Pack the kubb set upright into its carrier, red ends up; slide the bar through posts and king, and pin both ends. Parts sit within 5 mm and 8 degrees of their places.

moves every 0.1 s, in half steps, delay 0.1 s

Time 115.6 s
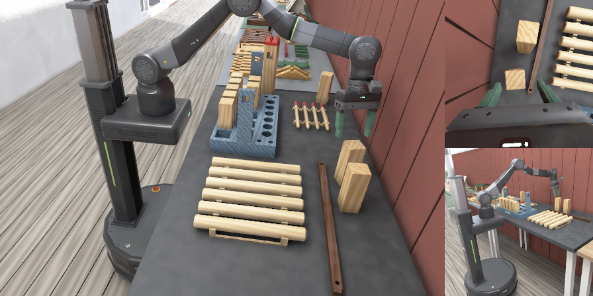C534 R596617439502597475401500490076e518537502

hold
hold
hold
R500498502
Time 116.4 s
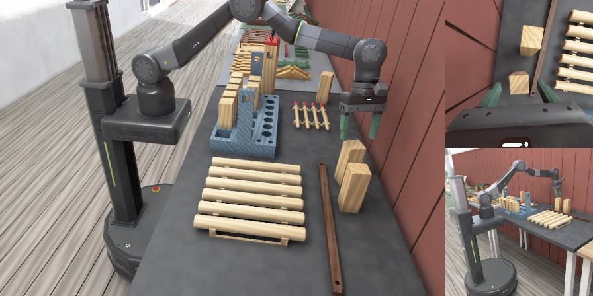C534 R597619439502597474400500490076e519539501

R500532506
R498540504
R498540502
R498534502
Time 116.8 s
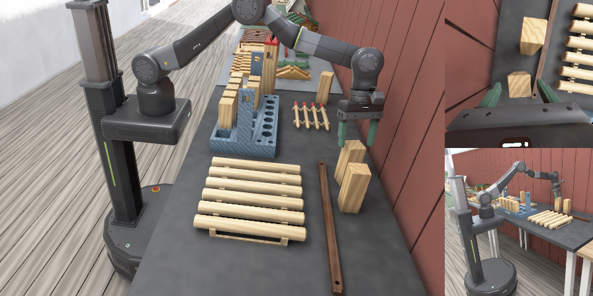C534 R597626439502597474400500491076e521541501

R498524502
R498512502
R498504500
hold
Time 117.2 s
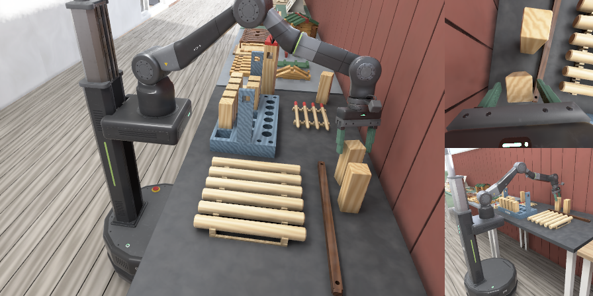C534 R597630439502597474400500490076e522543501

R498498502500502500460
R498498502500502500460
R498498502500500500460
R498498502500500500460
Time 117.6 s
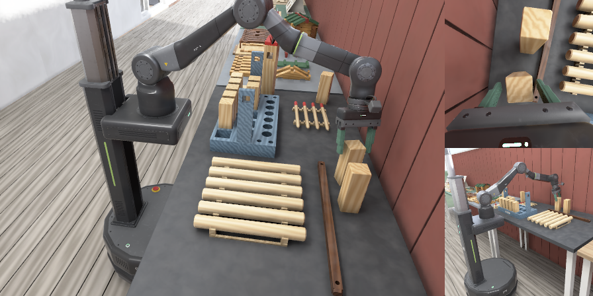C534 R597630439502597474400500491053e522543500

R498498502500500498460
R498498502500500498490
R498498502500500500490
R498498502500500500490
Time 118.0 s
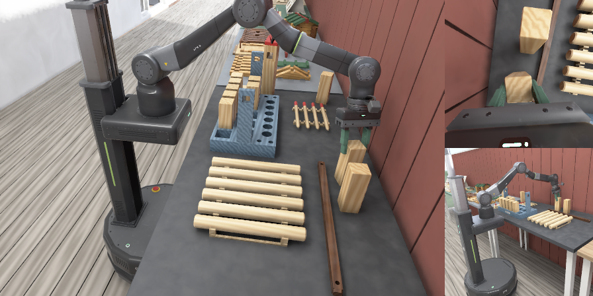C534 R597630439502597474400500491050e522542500

hold
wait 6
R498496502
R498496504
hold
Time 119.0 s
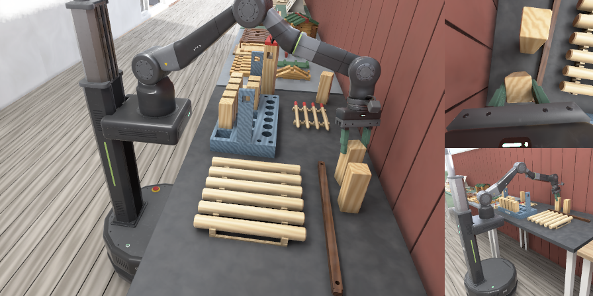C534 R597630439503597474400500491050e522542501

hold
hold
R498486500
R498474500
R498454502
